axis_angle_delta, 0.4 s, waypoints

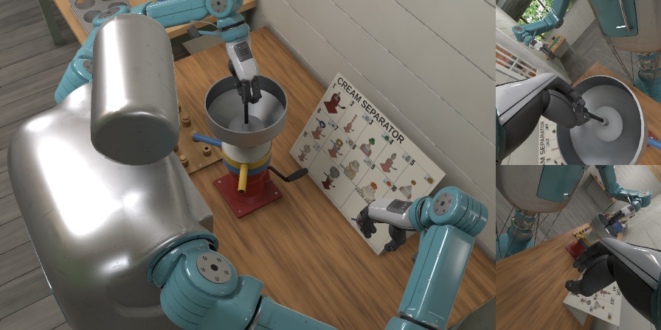R 422 -239 379, 0 -1 -100, -24 97 -1, 30, tips 15 24 124, 21 69 125, 5 70 125. L 386 227 385, 1 -2 -100, 2 100 -2, 16, tips 15 -30 124, 21 -60 125, 4 -61 126. Base. Camera -66 -584 1333, 30 53 -80, 86 -50 -1

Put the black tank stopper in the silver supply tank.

right gripper: 3.0; thumb: 0.0 0.0 0.0; index: 0.0 0.1 0.0; middle: 0.0 0.0 -0.1
left position: 0.0 0.0 0.0; gripper: 2.1; thumb: 0.0 0.3 0.0; index: 0.0 -0.3 0.0; middle: 0.0 -0.2 0.0
base: 0.0 0.0 0.0
